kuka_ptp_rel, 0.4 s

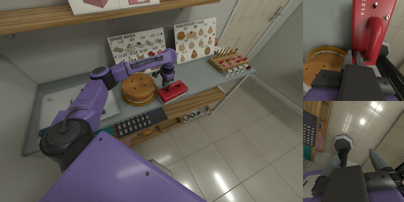R joints 162 74 57 118 8 -152 110, 341 -319 375, 0 0 -100, 0 -100 0, 94. L joints 76 39 105 79 -64 -115 41, 588 219 89, 0 0 -100, -59 -81 0, 14. Torso joints 780. Base. Head 31 55. Camera 112 37 624, 49 29 -82, 52 -86 0

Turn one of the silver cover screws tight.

R: PTP_REL {A1 0.09, A2 -0.11, A3 -0.04, A4 -0.13, A5 0.16, A6 -0.09, A7 0.04}
L: PTP_REL {A1 4.39, A2 0.53, A3 -6.42, A4 -0.21, A5 2.11, A6 4.07, A7 48.65}
